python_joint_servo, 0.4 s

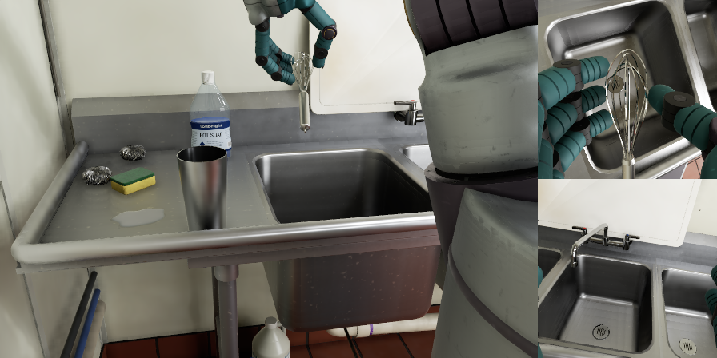R joints 5 33 -15 133 110 69 -94, 674 -53 1250, 64 76 -14, 77 -62 13, 202, tips 0 -119 232, 37 116 235, 0 116 235, -37 116 235. L joints -1 6 -63 119 44 35 21, 450 663 1207, 51 -2 -86, 41 -87 26, 48, tips 0 39 232, 37 -32 234, 0 -37 235, -37 -31 234. Torso joints 238. Camera -501 82 1385, 75 53 -40, 58 -82 0
right.servo_j([0.092, 0.573, -0.259, 2.330, 1.925, 1.198, -1.633])
right.gripper.move(0.202)
right.move_thumb(0.000, -0.119, 0.232)
right.move_index(0.037, 0.116, 0.235)
right.move_middle(0.000, 0.116, 0.235)
right.move_ring(-0.037, 0.116, 0.235)
left.servo_j([-0.016, 0.098, -1.103, 2.078, 0.773, 0.605, 0.358])
left.gripper.move(0.048)
left.move_thumb(0.000, 0.039, 0.232)
left.move_index(0.037, -0.032, 0.234)
left.move_middle(0.000, -0.037, 0.235)
left.move_ring(-0.037, -0.031, 0.234)
torso.move(0.238)

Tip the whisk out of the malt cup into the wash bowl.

right.servo_j([0.093, 0.573, -0.259, 2.329, 1.920, 1.200, -1.630])
left.servo_j([-0.005, 0.371, -1.042, 2.046, 0.899, 0.500, 0.566])
left.gripper.move(0.033)
left.move_thumb(0.000, 0.023, 0.227)
left.move_index(0.037, -0.026, 0.233)
left.move_middle(0.000, -0.024, 0.232)
left.move_ring(-0.037, -0.026, 0.233)
